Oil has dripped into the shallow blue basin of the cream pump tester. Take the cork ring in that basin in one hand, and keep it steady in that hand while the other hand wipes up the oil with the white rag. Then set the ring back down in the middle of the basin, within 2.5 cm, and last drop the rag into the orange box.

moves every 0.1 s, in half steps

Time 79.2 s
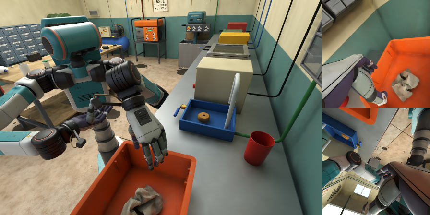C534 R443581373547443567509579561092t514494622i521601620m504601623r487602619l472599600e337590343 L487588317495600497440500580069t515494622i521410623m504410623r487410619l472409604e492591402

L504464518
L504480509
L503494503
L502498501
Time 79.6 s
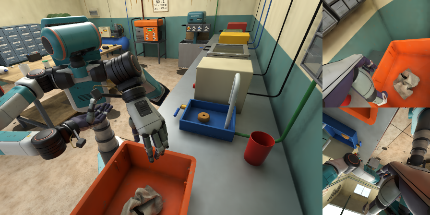C534 R443581374547443567509579561092t514494622i521601620m504601623r487602619l472599600e337590343 L488585319495600497440500580069t515494622i521410623m504410623r487410619l472409604e494588403

hold
hold
hold
hold
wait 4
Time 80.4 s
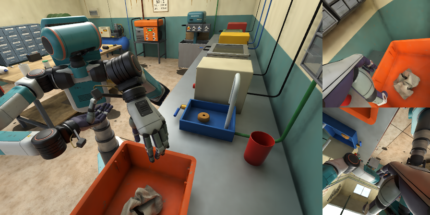C534 R443581374547443568509579561092t514494622i521601620m504601623r487602619l472599600e337590343 L488585319495600497440500580069t515494622i521410623m504410623r487410619l472409604e494588403

hold
hold
hold
hold
hold
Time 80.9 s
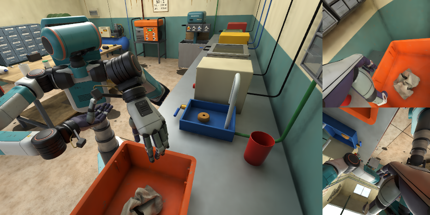C534 R443581373547443567509579561092t514494622i521601620m504601623r487602619l472599600e337590343 L488585319495600497440500580069t515494622i521410623m504410623r487410619l472409604e494588403

hold
hold
hold
L498500499
L497500497
R498498501
hold
hold
hold
L501498504
hold
R501500502
L500500500
hold
hold
hold
hold
hold
hold
R500498500 L500498500
L502498501
L501498502
hold
hold
R499500502
hold
hold
hold
hold
hold
hold
hold
hold
hold
hold
R499498502 L498498501
hold
R499500498 L499500498
hold
hold
hold
hold
L499498502
L501498502
L501498502
hold
hold
hold
hold
hold
hold
R499498502
hold
L502500501
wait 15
L498498501
R497498503
L498500499
L498500499
hold
hold
hold
hold
hold
hold
hold
hold
hold
hold
hold
hold
L501498504
R499498502
hold
R500500500
L499498502
hold
hold
hold
hold
hold
hold
hold
hold
hold
hold
hold
hold
hold
R499498502 L496498501
hold
R500500500 L498500499
R498500499 L499500498
hold
hold
hold
hold
L501498504
hold
hold
R500498500
hold
hold
hold
hold
R499500502 L499498502
hold
R502500501
hold
L499498502
hold
hold
hold
hold
hold
hold
hold
hold
hold
hold
hold
hold
R497498503
done
